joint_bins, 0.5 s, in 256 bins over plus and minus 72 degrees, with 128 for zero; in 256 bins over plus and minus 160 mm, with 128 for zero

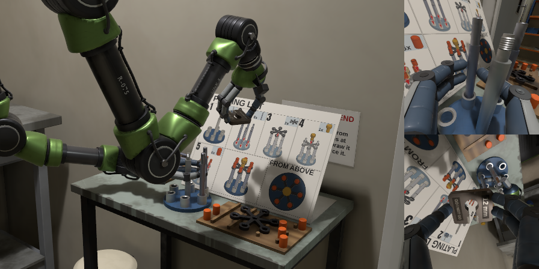R joints 15 17 127 9 -104 -160, 531 -282 1103, 9 30 -95, -92 39 4, 57, tips 0 -37 144, 12 37 146, -12 37 146. L joints -27 5 72 95 -67 -13, 510 -185 926, 59 -81 -1, -81 -59 1, 15, tips 0 16 145, 12 -16 146, -12 -16 146. Torso joints 669. Camera -467 -916 1389, 77 58 -28, 61 -80 3

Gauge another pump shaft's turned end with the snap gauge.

128 128 128 128 128 128 87 128 128 128 128 128 128 128 128 128 129 123 152 120 128 148 43 128 130 128 128 127 128 128 127 128 128
